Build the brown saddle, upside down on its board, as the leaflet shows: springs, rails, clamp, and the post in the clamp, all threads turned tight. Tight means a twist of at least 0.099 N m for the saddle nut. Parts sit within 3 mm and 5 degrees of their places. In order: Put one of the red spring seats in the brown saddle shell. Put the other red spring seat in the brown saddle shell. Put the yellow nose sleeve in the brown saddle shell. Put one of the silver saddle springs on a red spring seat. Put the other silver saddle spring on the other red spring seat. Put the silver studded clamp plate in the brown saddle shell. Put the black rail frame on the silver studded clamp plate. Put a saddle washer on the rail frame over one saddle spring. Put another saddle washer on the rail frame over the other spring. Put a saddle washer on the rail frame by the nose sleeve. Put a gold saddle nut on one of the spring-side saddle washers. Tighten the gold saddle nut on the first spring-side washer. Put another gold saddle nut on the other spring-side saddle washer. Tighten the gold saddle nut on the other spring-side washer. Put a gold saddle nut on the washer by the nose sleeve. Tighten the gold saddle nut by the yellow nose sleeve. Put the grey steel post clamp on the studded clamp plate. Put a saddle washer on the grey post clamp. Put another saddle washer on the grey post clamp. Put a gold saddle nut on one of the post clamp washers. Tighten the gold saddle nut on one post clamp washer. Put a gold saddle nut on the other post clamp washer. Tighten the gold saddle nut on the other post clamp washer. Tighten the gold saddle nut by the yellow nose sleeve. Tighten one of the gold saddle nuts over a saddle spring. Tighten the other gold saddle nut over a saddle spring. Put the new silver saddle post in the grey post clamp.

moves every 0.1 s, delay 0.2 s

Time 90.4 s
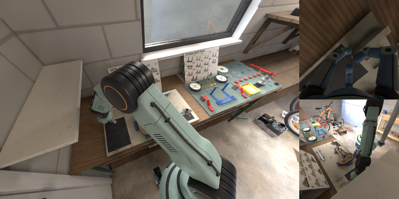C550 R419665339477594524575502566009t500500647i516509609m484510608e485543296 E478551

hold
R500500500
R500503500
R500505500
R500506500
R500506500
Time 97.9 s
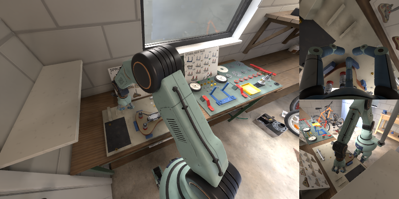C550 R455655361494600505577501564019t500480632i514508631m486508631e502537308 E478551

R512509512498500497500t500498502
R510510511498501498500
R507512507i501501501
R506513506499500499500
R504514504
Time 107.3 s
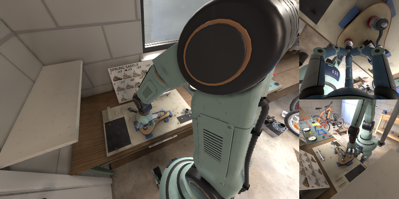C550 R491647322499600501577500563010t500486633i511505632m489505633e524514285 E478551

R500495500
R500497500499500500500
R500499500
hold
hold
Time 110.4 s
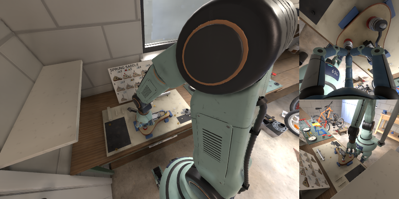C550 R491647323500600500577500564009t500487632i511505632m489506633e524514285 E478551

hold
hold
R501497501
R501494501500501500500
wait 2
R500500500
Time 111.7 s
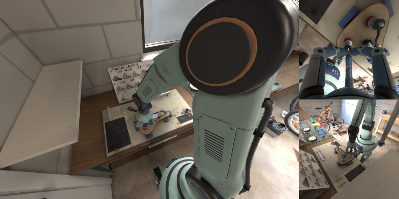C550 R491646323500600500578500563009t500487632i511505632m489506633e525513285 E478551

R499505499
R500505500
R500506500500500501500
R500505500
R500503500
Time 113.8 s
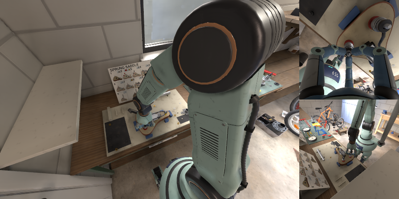C550 R490650322499600500578501563017t500483632i514507633m486508632e523515287 E478551

R500492502500499500500
R501485506500498500500t500498500i503502500m498501500
R503489517500494500500
R506499528500490499500i502502500m498501500
R508507540500486499500
R509512547500484500500m500501500
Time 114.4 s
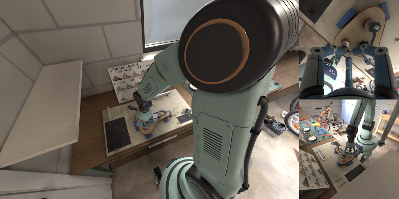C550 R491646326499600500575501566020t500482632i516508632m484508632e524514286 E478551

R510515551500483500500
R510515551501483500500
R510515551501482500500
R510515551501482500500
R510516552501482500500
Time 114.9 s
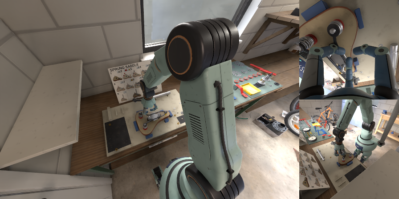C550 R496651350499600499552501585022t500481632i517509633m484510632e522523302 E478551

R510516551501482499500
R509517544501485499500
R506519535501488500500
R504519521501493500500
R502519509501497500500
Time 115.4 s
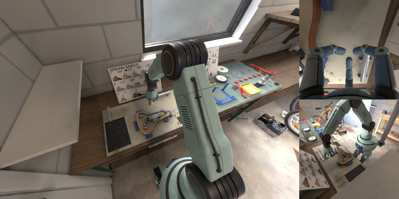C550 R502660377500600499522501598022t500481632i517509633m484510632e522538319 E478551

R500511502
hold
R500500500501500500500
hold
hold
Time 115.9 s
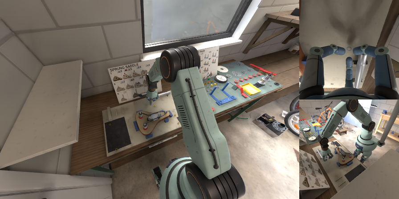C550 R503667383500600500515500599022t500481632i517509633m484510632e521545325 E478551

R499502499
R499505499
R499506500
R499505501
R498505500
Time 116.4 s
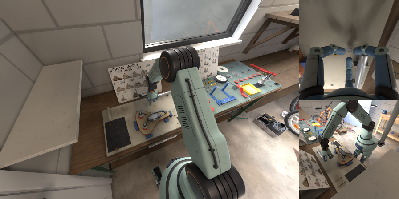C550 R503669383500600500515500599022t500481632i517509633m484510632e521545325 E478551

R498506500
R499506500
R499506500
R500505500
R500505500
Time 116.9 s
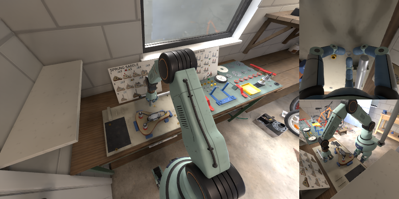C550 R502672383500600500515500599022t500481632i517509633m484510632e520547326 E478551

R500500500
hold
hold
hold
hold
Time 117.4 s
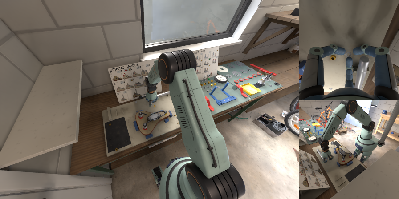C550 R502672383500600500515500599022t500481632i517509632m484510632e520548326 E478551

hold
Rt500505500i496498500m504498500
hold
Ri496498500m504498500
Rt500504500i496498500m504497500
Rt500504500i496498500m504497500
Rt500504500i496498500m504497500
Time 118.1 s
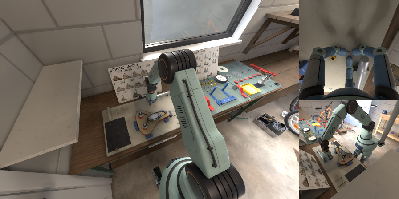C550 R502672383500600500515500599013t500486632i513508632m488508632e520548326 E478551

Rt500500499i499500500m501500500
Rt500502498i497498497m503498497
hold
hold
hold
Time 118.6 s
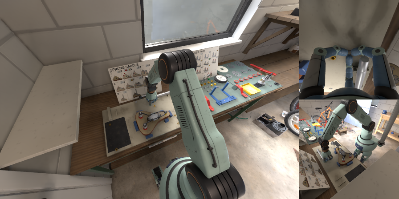C550 R502672384500600500515500599010t500488632i512507633m489506633e520547326 E478551

R499493497
R496484492
R491478482
R486476472
R483474465
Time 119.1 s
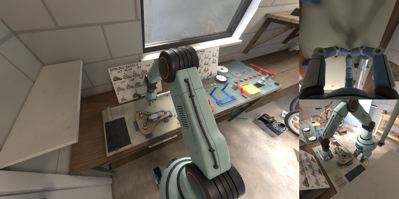C550 R500668381500600500515500599010t500488632i512507632m489506632e520545324 E478551

R481473463
R481472462
R481473463
R481472463
R482473464
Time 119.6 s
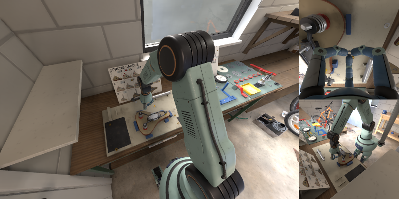C550 R491653362500600501515499599010t500488632i512507632m489506632e518530310 E478551

R485478469
R487483475
R491494484
R496503492
R498505497
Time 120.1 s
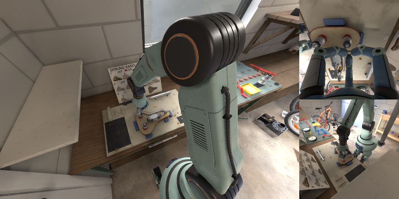C550 R482642345500600501515499599010t500488632i512507632m489506632e519520295 E478551

hold
hold
hold
R500502501
R500504501
R501505500
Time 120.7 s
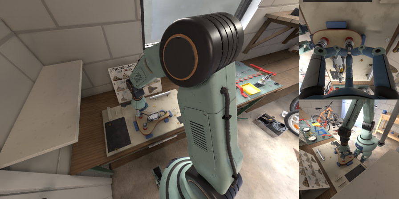C550 R482643344500600500515500599010t500488632i512507632m489506632e519520295 E478551

R501506500
R500506500
R500506500
R500505500
R500505500
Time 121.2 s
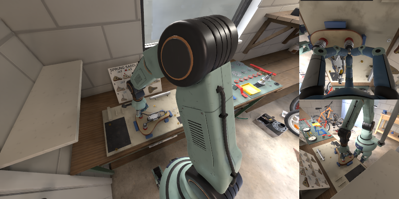C550 R482646344500600500515500599010t500488632i512507632m489506632e518521296 E478551

R500506500
R500506500
R500506500
R500505499
hold
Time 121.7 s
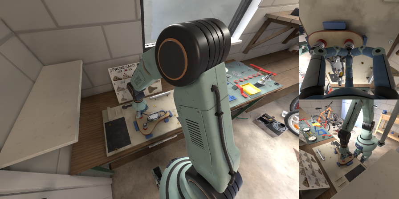C550 R482649344500600500515500599010t500488632i512507632m489506632e517522298 E478551

R500500500
hold
hold
hold
hold
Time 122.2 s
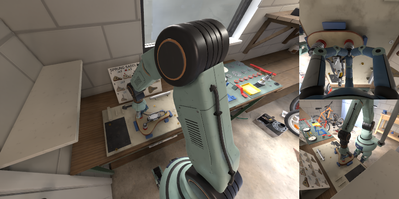C550 R482650344500600500515500599010t500488632i512507632m489506632e516522298 E478551

hold
Rt500501499i498499499m502499499
Rt500500499i499500500m501500500
Rt500498500i502501500m498501500
Rt500496500i503502500m497502500
hold
Rt500498500i501501500
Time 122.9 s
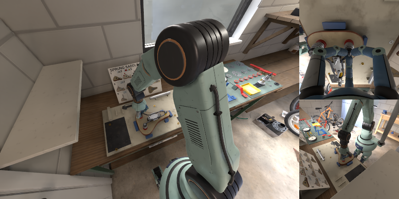C550 R482650344500600500515500599010t500487632i512507632m489506632e516522298 E478551

hold
hold
R505494501
R511490504t500498500i502501500m498501500
R524493509t500497500
R536500514m498501500
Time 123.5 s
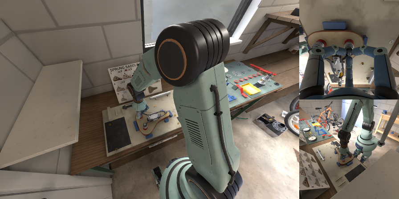C550 R483649344500600500515500599017t500484632i514509632m486508632e517522297 E478551

R544503517
R548504518
R551504519
R551504519
R550503519
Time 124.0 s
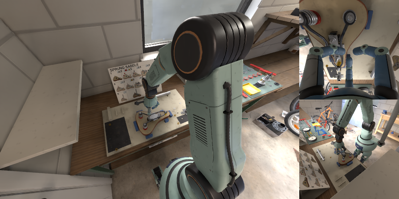C550 R500648350500600500515500599022t500481632i516509632m484509632e526520299 E478551

R550503519
R551504519
R550506519
R547513518
R541521515
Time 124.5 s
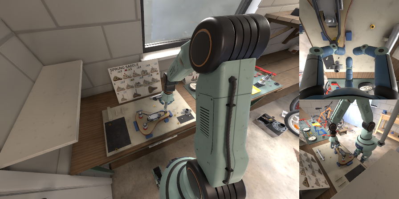C550 R527650361500600500515500599022t500481632i516510632m484509632e536522305 E478551

R531530512
R519535507500500500500
R508531503
R503523501
R500511500
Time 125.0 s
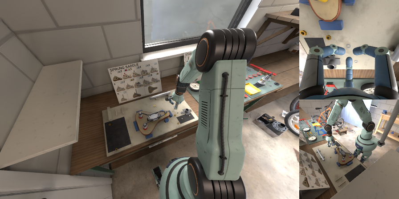C550 R550663369499600499515501599022t500481632i516510632m484509632e545531317 E478551

hold
hold
R500500500
R500501500
R500503500
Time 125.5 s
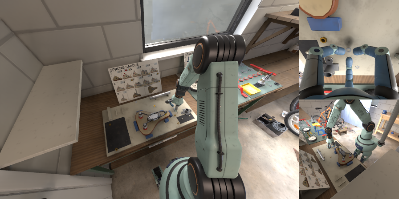C550 R550669369500600500515500599022t500481632i516510632m484509632e545535321 E478551

R500505500
R500505500
R500505500
R501506500
R501506500
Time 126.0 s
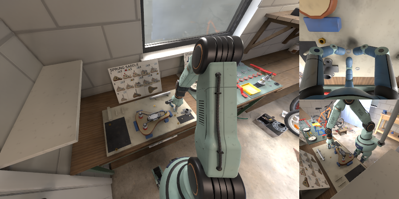C550 R551671369500600500515500599022t500481632i516510632m484509632e545536322 E478551

R500505500
R500500500t500500501
Rt500500501m499501501
Ri500500501
hold
hold
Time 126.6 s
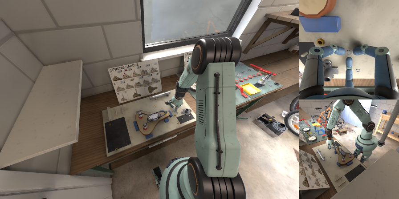C550 R551672369500600500515500599022t500481633i516509633m483510632e545537323 E478551

hold
Rt500502500i498499500m502499500
Rt500505500i496498500m504498500
hold
Rt500504500i496497500m504498500
Rt500504500i496497500m504497500
Rt500504500i496497500m504497500
Rt500504500i496498500m504497500
Rt500501498i498499498m502499498
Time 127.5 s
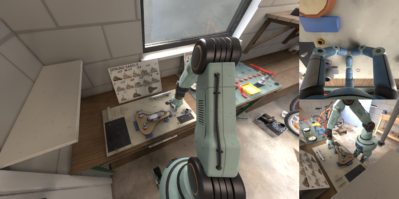C550 R551672369500600500515500599011t500487633i512507633m488507632e545537323 E478551

Rt500502498i496498497m503498497
hold
hold
R498493498i497498498
R495485495
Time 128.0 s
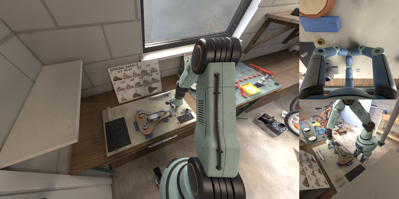C550 R551672369500600500515500599010t500487633i511506633m488507633e545537323 E478551

R487479489
R479475482
R474472478
R473471477
R472470476
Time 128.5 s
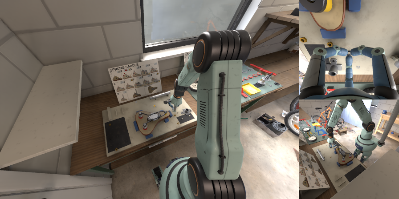C550 R545664364500600500515500599010t500487633i511506633m488507633e542530316 E478551

R474472477
R478477481
R482484485
R489495491
R495504496
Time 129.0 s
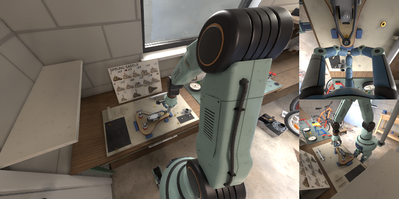C550 R531649352500600500515500599010t500487633i511506633m488507633e537518299 E478551

R498505499
hold
hold
hold
R500501500
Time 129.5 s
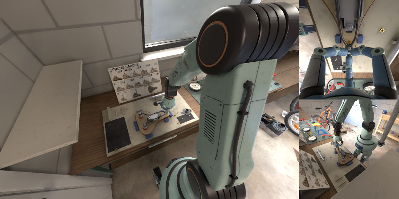C550 R528649349500600500515500599010t500487633i511506633m488507633e536517298 E478551

R499503500
R499505500
R500506500
R500506500
R499506501
R499506501
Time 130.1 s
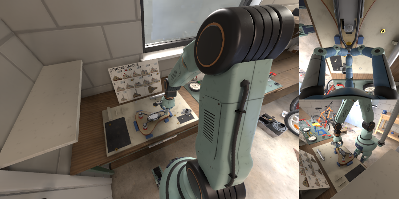C550 R528650350500600500515500599010t500487633i511506633m488507633e535518299 E478551

R500505500
R500506500
R500506500
R500505500
R500505500
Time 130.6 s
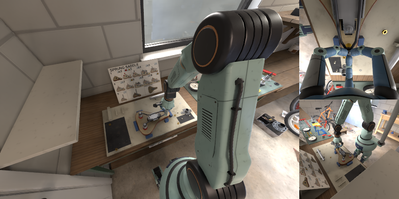C550 R528654350500600500515500599009t500487633i511506633m489506632e535520302 E478551

hold
R500500500
hold
R500500500
hold
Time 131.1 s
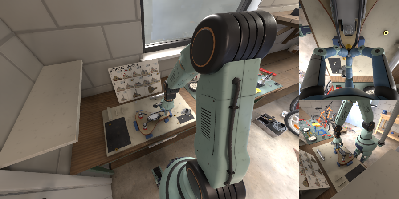C550 R528655350500600500515500599009t500487632i511506632m488506632e535520302 E478551

hold
hold
Rt500501499i498499499m502500499
Rt500500499i499500500m501500500
Rt500498500i502501500m498501500
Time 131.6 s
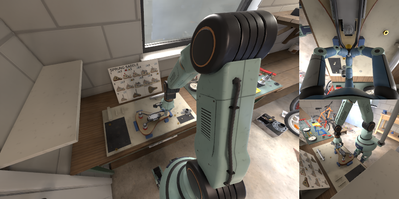C550 R528655350500600500515500599009t500487633i511506632m488506632e535520302 E478551

Rt500496500i504502500m496502500
hold
Rm498501500
Ri501501500
hold
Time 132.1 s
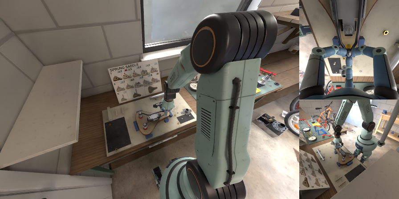C550 R528655350500600500515500599016t500484632i514507632m486508632e535520302 E478551

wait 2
R500492500500498500500
R502484500500496500500t500498500i502501500m498501500
R505486500500490500500
R509492501500482500500t500498500
R513498502500473500500
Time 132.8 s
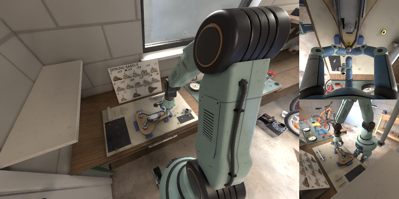C550 R528650350500600500510500599019t500482632i515509632m485509632e535519300 E478551

R517503502500465500500
R520505502500460500500
R521505502500457500500
R522505502501455500500
R521505502501455500500
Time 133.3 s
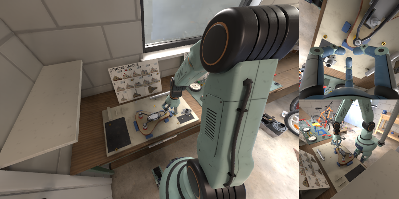C550 R537651351499600500451500587022t500481632i516509632m483509632e539518300 E478551

R519506502500459499500
R518509502500463499500
R513517502500473500500
R509525501500481500500
R504525500500490499500
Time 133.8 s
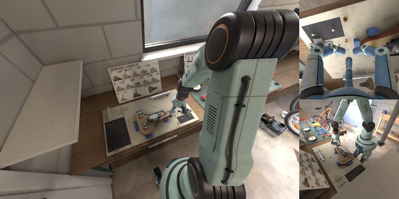C550 R547655352499600500405499530022t500481632i516509632m483509632e543520303 E478551

R501521500
R500511500
R500503500
hold
hold
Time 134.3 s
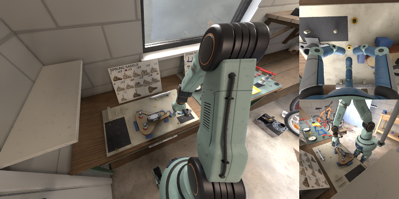C550 R549665352500600500402500518022t500481632i516509632m483509632e544526312 E478551

R501508499500499500500
R502516498500498500500
R501516499
R500512499
R500507499
hold
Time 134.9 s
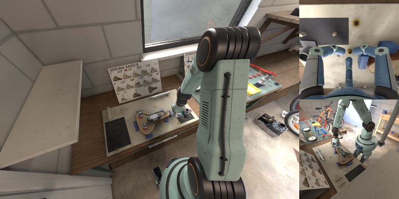C550 R549670351500600500401500516022t500481632i516509632m483509632e544529315 E478551

hold
Rt500505500i496498500m504498500
hold
Rt500505500i496498500m504498500
Rt500504500i496498500m504498500
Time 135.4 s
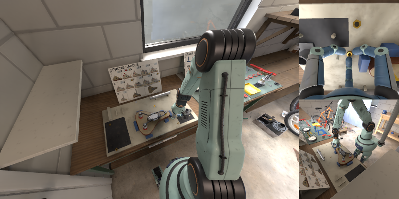C550 R549672351500600500401500516018t500483632i515508633m485508632e544530316 E478551

Rt500504500i496498500m504498500
Rt500504500i496498500m504498500
Rt500504500i500500499m500501500
Rt500500499i498499498m502499498
Rt500502498i496498497m504498497
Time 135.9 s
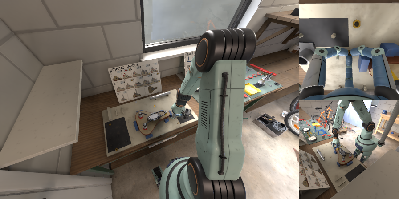C550 R549671351500600500401500516009t500489633i511506633m489506633e544530316 E478551

Rt500501498
hold
hold
R500490500500499500500
R498479500500498500500
